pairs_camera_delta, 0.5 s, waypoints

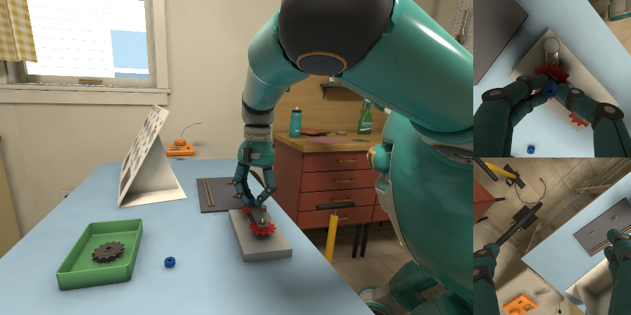R 168 -252 869, -3 97 26, -42 22 -88, 126, tips 0 -75 146, 12 74 147, -12 74 147. L 41 101 574, -3 96 26, 80 18 -58, 8, tips 0 13 145, 12 -13 146, -12 -12 146. Base. Camera 318, 3 -97 -26

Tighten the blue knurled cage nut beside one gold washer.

R: position x=+0 y=+0 z=+0 | L: position x=-1 y=+0 z=-1 rotation rx=-0.9 ry=+35.1 rz=+9.4 grip=-8 thumb thumb_x=+0 thumb_y=-11 thumb_z=-5 index index_x=+0 index_y=+8 index_z=-3 middle middle_x=+0 middle_y=+6 middle_z=-2 | base forward=+0 left=+0 turn_left=+0.0
